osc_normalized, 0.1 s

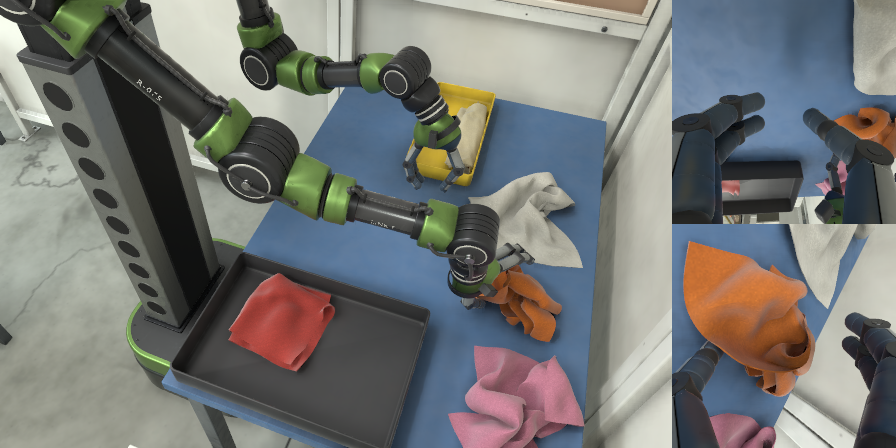R 753 -58 61, 45 59 -67, 40 54 74, 107, tips 0 -63 145, 12 62 147, -12 62 147. L 571 91 117, 8 -17 -98, 100 0 8, 34, tips 0 26 146, 12 -25 146, -12 -25 146. Base. Camera 682 -713 892, -24 61 -75, 93 37 0

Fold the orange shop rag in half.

[-0.004, 0.000, -0.005, -0.005, 0.009, -0.042, -0.75, 0.000, 0.000, 0.000, 0.000, 0.000, 0.000, 0.000, 0.000, 0.000, 0.000, 0.000, 0.000, 0.000, 0.000, 0.000, 0.45, 0.000, 0.000, 0.000, 0.000, 0.000, 0.000, 0.000, 0.000, 0.000, 0.000, 0.000, 0.000]
